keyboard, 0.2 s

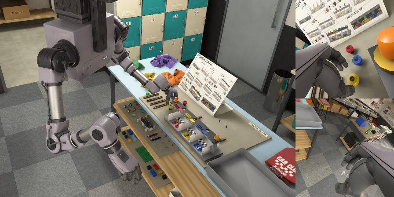R -36 879 744, 0 100 0, 86 0 -51, 43, tips 15 18 124, 23 76 125, 5 76 125, -11 40 65, -27 38 59. L 206 1125 1607, 0 100 0, -71 -1 -70, 45, tips 15 -17 124, 23 -77 125, 5 -77 126, -11 -40 66, -27 -37 59. Base. Camera 1203, 2 57 82, 100 -4 0

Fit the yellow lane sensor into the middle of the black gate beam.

R> x1 L> f1 x1
